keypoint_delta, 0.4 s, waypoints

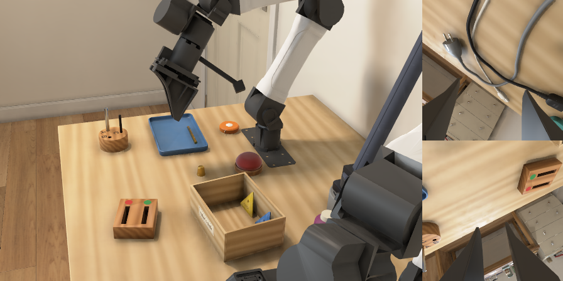R -67 466 952, -47 81 -36, 22 -29 -93, 30. L 75 500 402, -58 81 9, 45 41 -80, 75. Camera 613, 0 49 87, 100 -1 0

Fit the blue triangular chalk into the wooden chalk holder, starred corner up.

R549486400555522507518526533
